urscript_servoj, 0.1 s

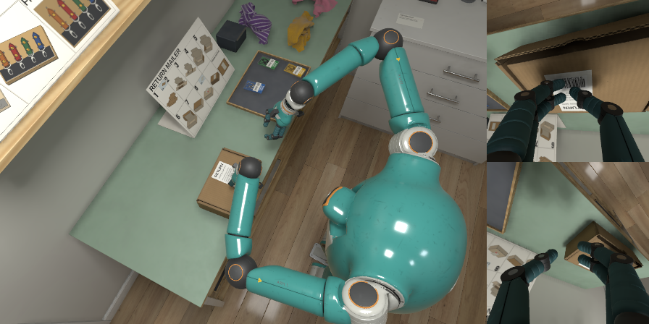R joints 105 81 -92 120 88 -57 -68, 476 -209 1030, 38 19 -90, -65 75 -12, 30, tips 0 -24 145, 12 23 146, -12 23 146. L joints 77 28 -55 94 57 -89 -29, 518 -22 949, 34 -17 -92, 23 97 -9, 5, tips 0 11 145, 12 -12 148, -12 -10 146. Torso joints 483. Base. Camera 239 362 2032, 24 -37 -90, -90 -44 -5
servoj([1.8327, 1.4128, -1.6065, 2.0979, 1.5433, -0.9925, -1.1951]) # right
rq_move(195) # right
set_thumb([0.000, -0.024, 0.145]) # right
set_index([0.012, 0.023, 0.146]) # right
set_middle([-0.012, 0.023, 0.146]) # right
servoj([1.3399, 0.4909, -0.9606, 1.6397, 0.9896, -1.5492, -0.5110]) # left
rq_move(245) # left
set_thumb([0.000, 0.011, 0.145]) # left
set_index([0.012, -0.012, 0.148]) # left
set_middle([-0.012, -0.010, 0.146]) # left
set_torso([0.483])
set_base([0.000, 0.000, 0.0000])

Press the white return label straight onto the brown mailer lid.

servoj([1.8320, 1.4120, -1.6068, 2.0967, 1.5437, -0.9920, -1.1958]) # right
rq_move(194) # right
servoj([1.3557, 0.4801, -0.9534, 1.6328, 0.9856, -1.5789, -0.4585]) # left
rq_move(189) # left
set_thumb([0.000, 0.027, 0.145]) # left
set_index([0.012, -0.028, 0.147]) # left
set_middle([-0.012, -0.026, 0.146]) # left
set_base([0.000, 0.000, -0.0001])
